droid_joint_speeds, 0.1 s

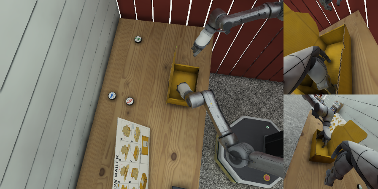R joints 23 70 -28 101 98 -51 -45, 600 -406 143, 14 6 -99, 49 86 12, 27, tips 15 20 122, 17 80 123, 7 47 80, -11 43 71. L joints 46 -2 -52 65 33 -53 3, 645 -180 16, 2 -3 -100, -55 83 -3, 56, tips 10 2 130, 17 -93 135, 7 -47 80, -11 -44 71. Torso joints 780. Base. Camera 718 327 1388, 13 -31 -94, -98 -18 -7

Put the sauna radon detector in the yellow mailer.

[-0.24, 0.23, 0.16, 0.13, 0.08, 0.17, 0.45, 0.70, -0.006, -0.019, 0.010, -0.008, 0.023, 0.010, 0.000, 0.000, 0.000, 0.000, 0.000, 0.000, 0.00, 0.00, 0.00, 0.00, 0.00, 0.00, 0.00, 0.46, 0.000, 0.000, 0.000, 0.000, 0.000, 0.000, 0.000, 0.000, 0.000, 0.000, 0.000, 0.000, 0.000, 0.000, 0.000, 0.00]
